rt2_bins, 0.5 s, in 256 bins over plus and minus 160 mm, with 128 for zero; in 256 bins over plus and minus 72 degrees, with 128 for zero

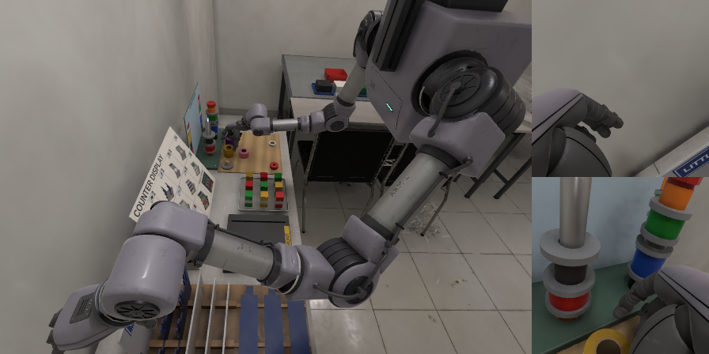R 494 -423 887, 25 23 -94, 62 -78 -2, 43, tips 15 7 125, 24 86 126, 5 44 74, -11 40 66, -27 37 59. L 615 441 1146, 0 -2 -100, -100 1 0, 96, tips 15 12 123, 26 -105 124, 5 -106 125, -16 -106 122, -40 -102 103. Base. Camera 402 605 1633, -7 -73 -68, -100 3 7

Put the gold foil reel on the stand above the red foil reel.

0 129 128 114 128 128 128 183 128 136 128 127 116 128 128 128 128 128 128 128 128 128 128 128 128 128 128 128 128 0 128 128 128 128 128 128 128 128 128 128 128 128 128 128 128 128 128 128
